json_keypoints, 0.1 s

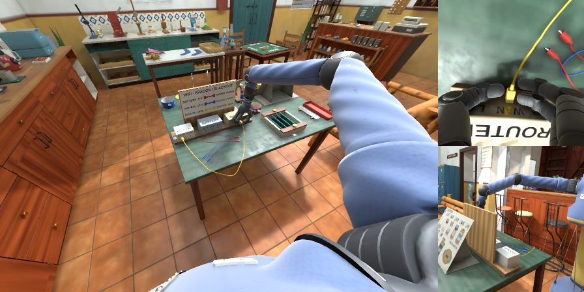R 946 -398 43, 1 12 -99, -32 94 11, 23, tips 0 -24 159, 15 22 160, -15 22 160. Base. Camera 136 -26 710, 67 -17 -72, -24 -97 0
{"arm": {"points": [944.6, -412.5, 162.3, 952.5, -418.7, 40.8, 938.7, -378.1, 45.5], "thumb": [0.0, -23.7, 158.9], "index": [15.2, 21.6, 159.9], "middle": [-15.2, 22.2, 159.8]}, "base": [0.0, 0.0, 0.000]}

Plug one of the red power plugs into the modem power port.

{"arm": {"points": [939.5, -413.5, 177.5, 947.5, -419.7, 56.0, 933.7, -379.0, 60.7], "thumb": [0.0, -23.6, 158.9], "index": [15.2, 21.3, 159.7], "middle": [-15.2, 22.1, 159.9]}, "base": [0.1, 0.0, 0.000]}
